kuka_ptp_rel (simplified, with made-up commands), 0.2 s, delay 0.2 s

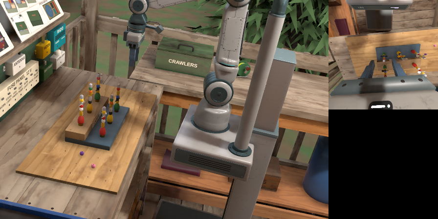R joints -11 -5 0 117 0 68 6, 398 66 271, 0 0 -100, -9 100 0, 50. Torso joints 518. Base. Camera 0 1448 865, 16 -86 -48, -96 -25 14

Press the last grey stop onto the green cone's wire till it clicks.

END
